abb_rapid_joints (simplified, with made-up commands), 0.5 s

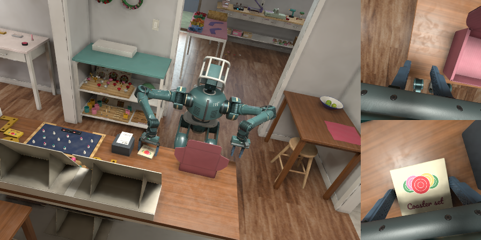R joints 121 57 -125 96 -85 69 -134, 529 -345 15, 26 -4 -96, -18 -98 -1, 110. L joints 129 38 -117 87 -67 83 -140, 528 218 139, 18 -1 -98, -3 -100 1, 40. Torso joints 242. Base. Camera 1759 -165 1233, -80 0 -59, -12 98 16
T_ROB_R: MoveAbsJ [120.7,56.8,-124.9,95.7,-85.4,69.0,-134.3], v10, fine, tool0;
T_ROB_R: g_MoveTo 109.9;
T_ROB_L: MoveAbsJ [128.5,38.4,-116.8,87.0,-67.4,82.7,-139.8], v10, fine, tool0;
T_ROB_L: g_MoveTo 40.4;
Set_torso [241.5];
Set_base [0.0,0.0,0.0];

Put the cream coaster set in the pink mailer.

T_ROB_R: MoveAbsJ [120.9,56.8,-124.7,95.6,-85.3,69.4,-133.9], v10, fine, tool0;
T_ROB_R: g_MoveTo 59.9;
